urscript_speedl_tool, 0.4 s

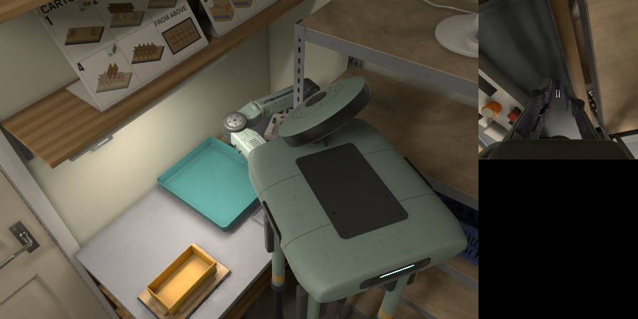R 193 1247 1352, 0 100 0, 51 0 -86, 22. Base. Camera 1300, -6 71 70, 100 9 0

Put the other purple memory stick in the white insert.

speedl(in_tool([0.000, 0.000, 0.001, 0.00, 0.00, 0.00]), a=5)
rq_move(239)
set_base([0.000, 0.000, 0.000])
